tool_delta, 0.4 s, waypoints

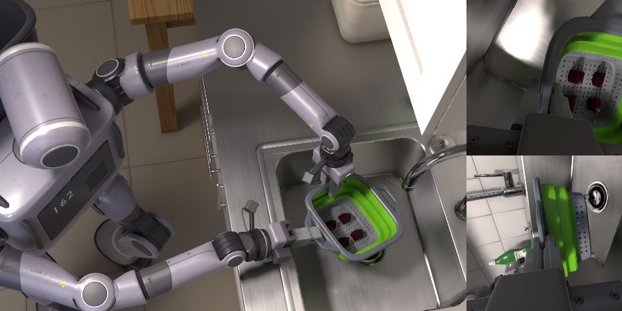R 202 1521 574, 91 31 28, -27 95 -17, 6. L 257 1580 717, 5 98 -17, 57 -17 -80, 17. Camera 2480, 1 89 45, 100 -1 0

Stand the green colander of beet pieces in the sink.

R497519507489501497518 L498493532501488498483
